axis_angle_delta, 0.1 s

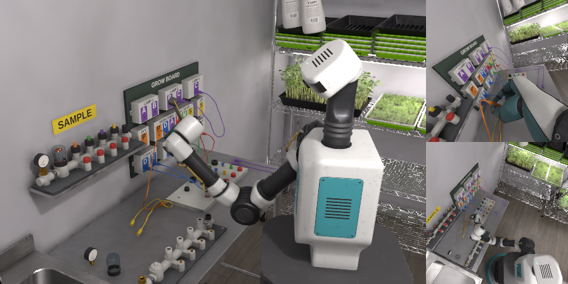R 498 -442 354, 75 -35 -56, -44 -90 -2, 0, tips 15 36 124, 16 57 125, 6 45 62, -10 43 56, -22 42 51. Base. Camera 141 985 975, 13 -91 -40, -99 -14 0

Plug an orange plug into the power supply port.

position: 2.9 2.3 3.9; rotation: -0.14 -0.30 0.95 5.3; thumb: 0.3 2.0 -0.8; index: 0.4 -2.2 -1.0; middle: 0.0 0.0 0.0; ring: 0.0 0.0 0.0; little: 0.1 -0.1 0.0
base: 0.0 0.0 0.0
